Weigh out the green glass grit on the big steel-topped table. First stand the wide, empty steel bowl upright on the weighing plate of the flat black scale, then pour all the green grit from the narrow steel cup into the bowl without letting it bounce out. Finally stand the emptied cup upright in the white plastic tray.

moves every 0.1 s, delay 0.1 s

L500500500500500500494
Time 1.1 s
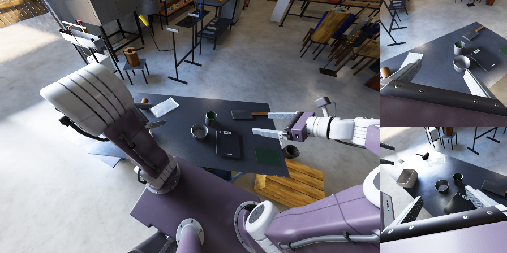C557 R574611324448565556575503567110e567540248 L457628351549563560565519426110e460538286

L503504502
L507511505500500500482
L512519511499501499500
L515527516498501498486
L519533521497501498500
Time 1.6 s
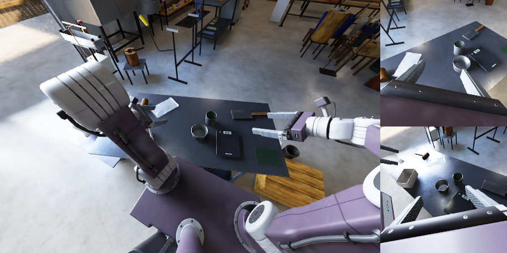C557 R574611325448565556575503567110e567540248 L461634355550563559564518425079e457539289

L521537524495502497485
L523539525495502497500
L524541525495502497485
R501499499 L524542522495502497500
L524542520495503496492
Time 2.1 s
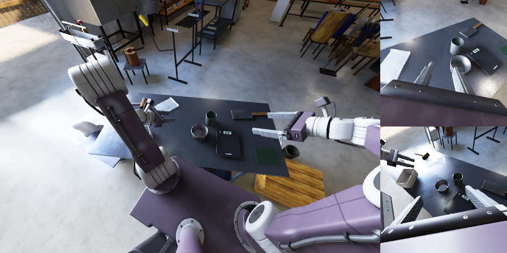C557 R574611324448565556575503566110e567540248 L473654367557565550562507422048e447549311

L525542516495503496500
L526543514495502496500
L526544511494502496500
L527544507494502496500
L528542506495502497500
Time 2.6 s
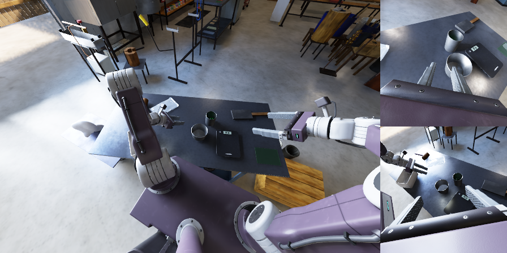C557 R574611324448565556575503566110e567540248 L486678374564566540557494418040e447569333

L528538505496502497500
L525530505497501498500
L520522506
L512512505500500500500
L505504502
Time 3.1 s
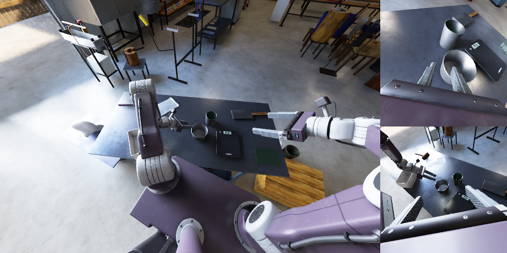C557 R574611324448565555575503567110e566540248 L499695377568565534554486417040e454586345

hold
hold
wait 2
L500499498
L500498498
hold
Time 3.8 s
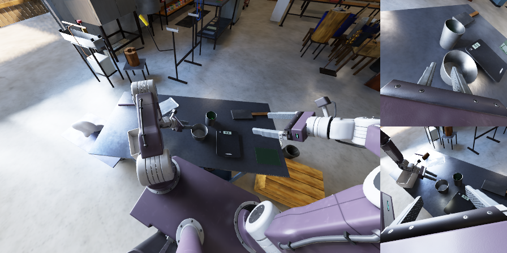C557 R574611324448565555575503567110e567540248 L499695378568565534554487417040e455588346

hold
L501500499
L506504502
L512509505
L517514508
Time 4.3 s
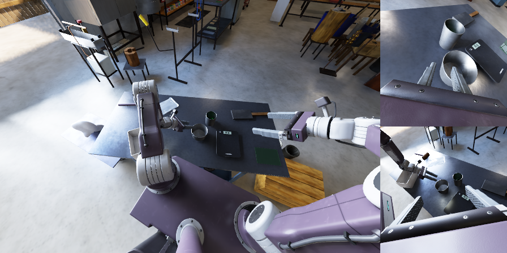C557 R574611324448565556575503567110e567540248 L501696378568565534554486417040e456588346

L521518509
L519517509
L516514507
L513511505
L510509504500500500460
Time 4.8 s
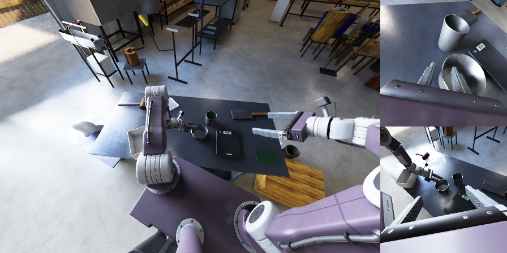C557 R574611324448565555575503567110e566540248 L510705383568565534554486417040e464597349

L506505503
L503502501
L501500500
R500500499
hold
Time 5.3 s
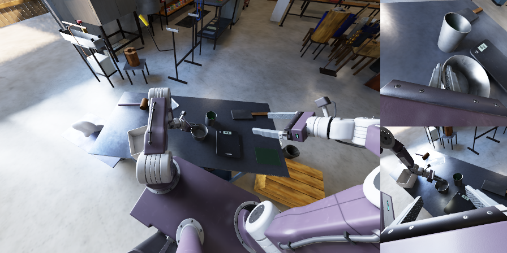C557 R574611324448565556575503567110e567540248 L513707384568565533554486417012e467600350

hold
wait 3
L502490499
L504480498
L510470495500501500500
L518465491500503500500
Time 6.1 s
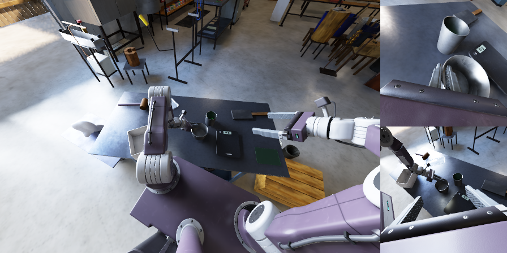C557 R574611324448565555575503567110e567540247 L514704384568566534554487417012e468596349

L530469486500504500500
L541478481500505499500
L548488479500505499500
L550494479499505499500
L550497478499505499500
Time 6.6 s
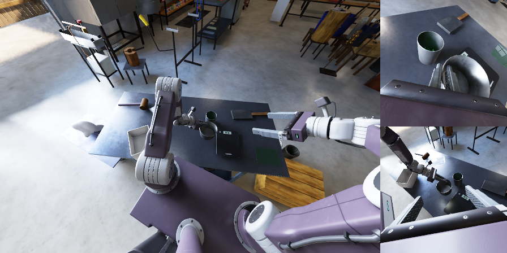C557 R574611324448565555575503567110e567540248 L530691377569566530549487414012e481584345

L549498478500505499500
L549499478500506499500
L547501478500505500500
L542505481500504500500
L534508484500503499500
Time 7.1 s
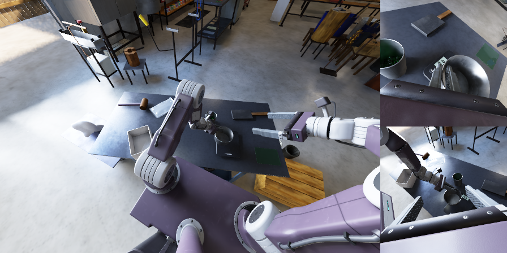C557 R574611324448565555575503567110e566540248 L556691365572566523541487410012e501584338

L522511490
L511511494
L503507497500501500500
hold
hold
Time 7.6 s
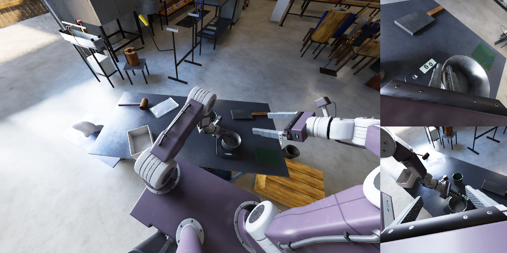C557 R574611324448565556575503567110e566540248 L567696360573566521538487409012e509590335

hold
L499499500499500499500
hold
hold
hold
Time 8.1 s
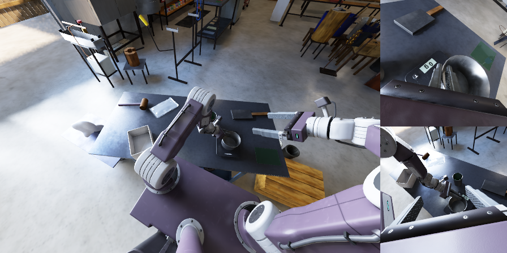C557 R574611324448565555575503567110e566540248 L567697361573565520538486408012e509590335

hold
L500505499
L500510499
L499511499
L499509499
L499507499
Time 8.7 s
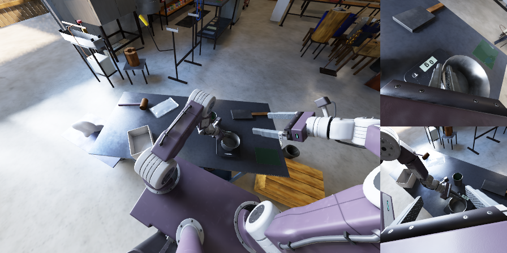C557 R574611324448565556575503567110e566540248 L567701361573565520538486408012e510594336

L499505498
L499502499
hold
hold
hold
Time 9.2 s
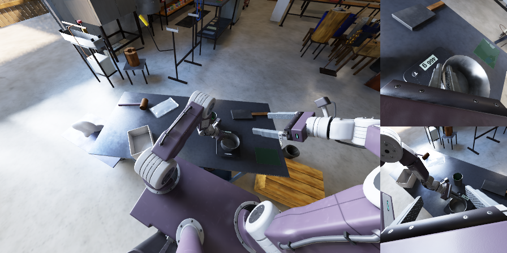C557 R574611324448565556575503567110e566540248 L567703361573565520538486408012e510596337

L499499500
hold
hold
hold
hold
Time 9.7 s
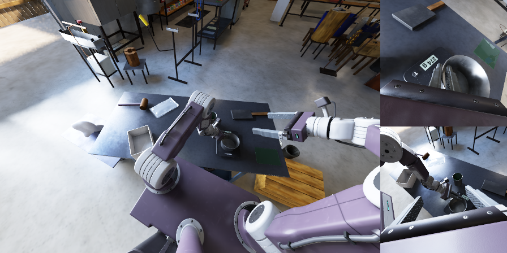C557 R574611324448565556575503567110e566540248 L567703361573565520538486409012e510596336

hold
hold
hold
L499499499500500500528
hold
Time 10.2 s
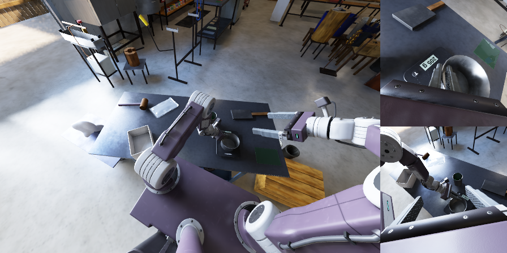C557 R574611324448565556575503567110e566540248 L567703361573565520538486409012e510596336

hold
hold
hold
hold
hold
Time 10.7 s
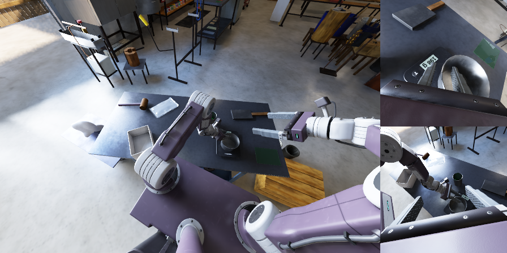C557 R574611324448565556575503567110e566540248 L567703361573566520538486409040e510596336

hold
L495491498
L489482497
L480474497
L472471500500499500526
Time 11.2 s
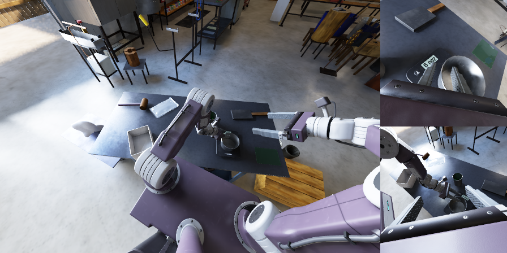C557 R574611324448565555575503567110e566540248 L564698360573566520538486409040e508592336

L463472508502496500500
L456475516504493500540
L453480522505491501540
L452486526505490501540
L453490529505489501540
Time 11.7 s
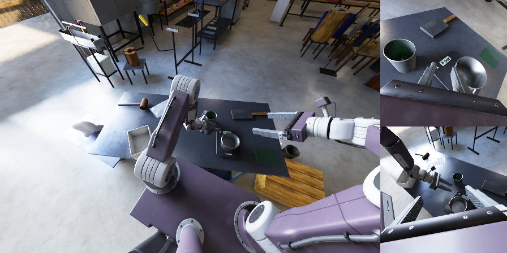C557 R574611324448565555575503567110e566540248 L543685368569565532548492413054e495579339

L454493532505489501540
L462499534505489501530
L473506535505491501500
L490512528503493501500
L504513519
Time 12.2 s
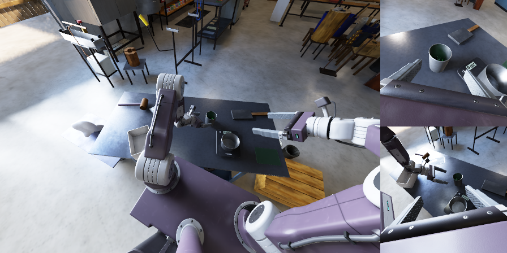C557 R574611324448565556575503567110e567540248 L525685385562562548562499422110e482579343

L507508509501498501500
L503502502
hold
hold
hold
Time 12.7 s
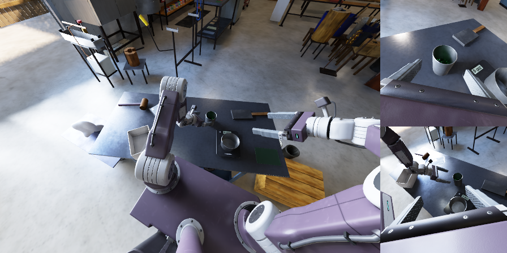C557 R574611324448565556575503567110e566540248 L527688389560562551564500423110e483583344

L505504503
L511509508
L516515512
L518518514
L519519516
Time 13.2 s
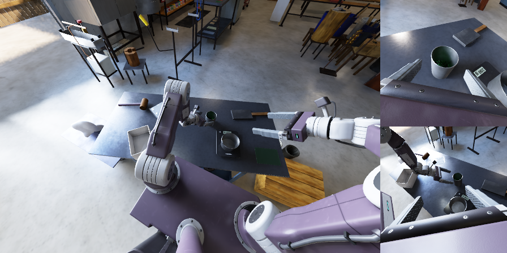C557 R574611324448565556575503567110e566540248 L532693393560562550564500423110e487587345

L518519516
L517517513
L514514511
L510511508
L507508506500500500460
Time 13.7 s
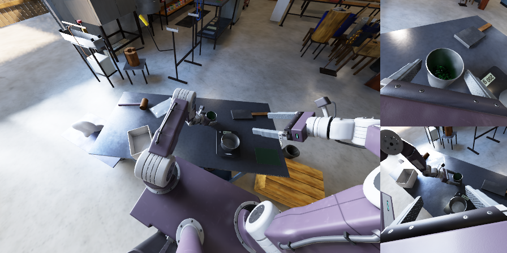C557 R574611324448565556575503567110e566540248 L541702400560562550564500423110e493599346

L505505504500500500460
L504503503500500500460
L502501501500500500460
L500501499501500500490
L500501499501500500490
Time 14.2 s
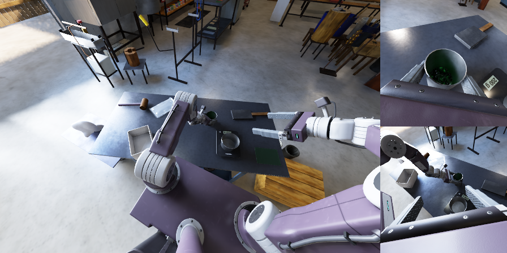C557 R574611324448565556575503567110e566540248 L543704402561562550564500423081e494603346

L500501499500500501490
hold
hold
hold
L500491498500500500500
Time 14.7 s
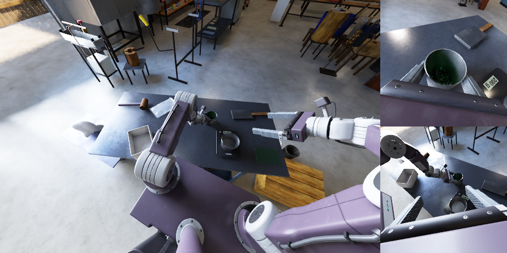C557 R574611324448565556575503567110e567540248 L544704402561562550564500423081e494603346

L502479497
L505464498
L508456498
L515453502500499500500
L523454505500498500500
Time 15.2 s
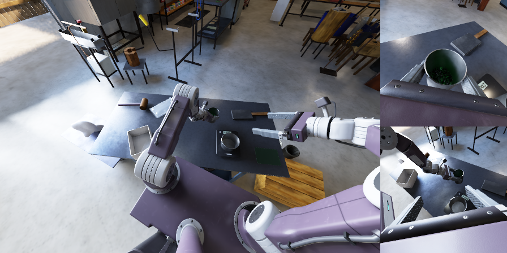C557 R574611324448565555575503567110e566540247 L546690401560562550564500423081e495591343

L532460502501498499500
L538466494500498499500
L540475483497498498500
L539482473493498495500
L534490465489499493500
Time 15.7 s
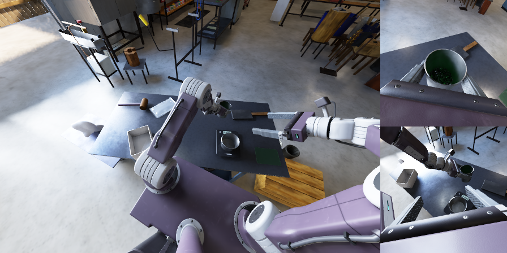C557 R574612324448565555575503567110e566540247 L564673398559563551567496426081e503578334

L527495461485499491500
L521498457483499490500
L517500453483499490500
L512501449484499491500
L508502446484499491500
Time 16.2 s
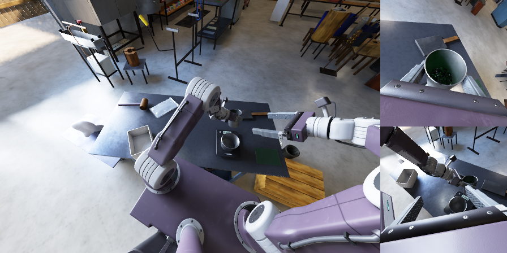C557 R574611324448565555575503567110e566540247 L577672376568565535567466434081e509574327

L505504445484499491500
L503506445485499491500
L501509446485499491500
L500512447485499491500
L504515451486499491500
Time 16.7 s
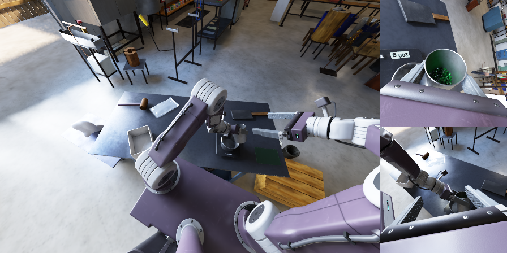C557 R574611324448565555575503567110e566540248 L579676348577561520561440449081e513572322

L508517456487500492500
L509516465490500494500
L508513475494500496500
L504507487
hold
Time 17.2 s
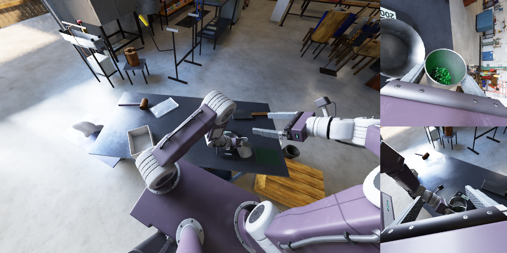C557 R574611324448565555575503567110e566540248 L583684330582555511555426461081e522582320

L499498499
hold
hold
hold
hold
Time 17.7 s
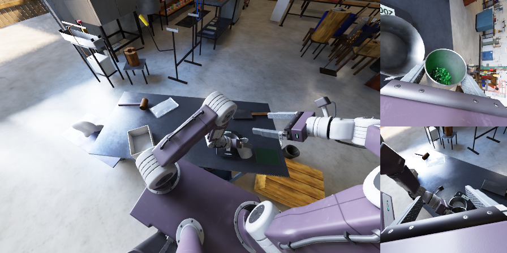C557 R574611324448565556575503567110e566540248 L583684330583555511555426461081e522583319

L499497500495499497500
L500495501491498494500
L500495502488497491500
L499495504486497490500
L498496504485497489500
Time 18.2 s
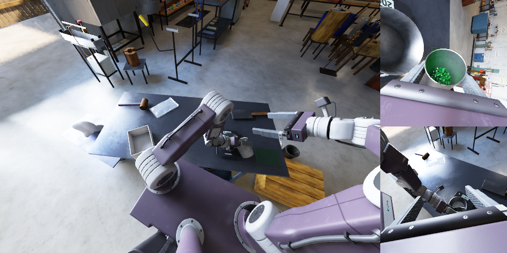C557 R574611324448565556575503567110e566540248 L584683331587549507549417473081e521585322

L498497504485497489500
L498497504485496489500
L498496505486496489500
L497496505487497490500
L497497505488497490500
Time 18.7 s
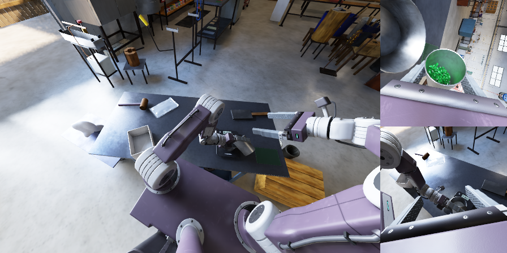C557 R574611324448565556575503567110e566540248 L583681333595532501532405500081e517595330

L497497505489497491500
L497497504490497491500
L497497504491497492500
L497498503492498493500
L498498503493498494500
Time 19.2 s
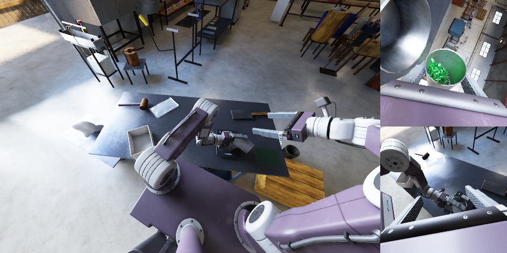C557 R574611324448565556575503567110e566540248 L582681336598518501517404520081e515604334

L497498503493498494500
L497498503494498494500
L497498502494499494500
L498497502495499495500
L498498502495499495500
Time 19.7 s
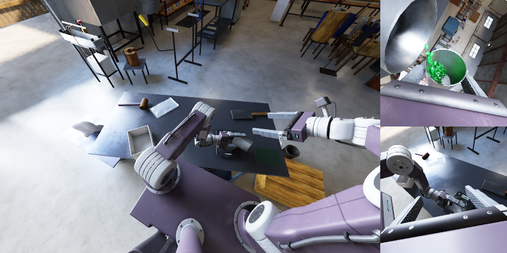C557 R574611324448565556575503567110e566540248 L582680338600508502507405532081e513611336

L498498502495498495500
L497498502495498495500
L497496502495498495500
L497496503495499495500
L497496503495499495500
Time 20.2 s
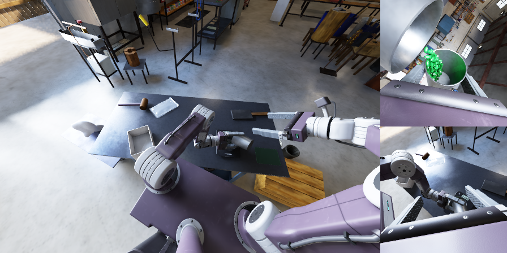C557 R574611324448565556575503567110e566540248 L581679339600500505498409540081e512615336

L497496502495498494500
L497496502495498494500
L497495502495499495500
L497496503495499495500
L497496503495498495500
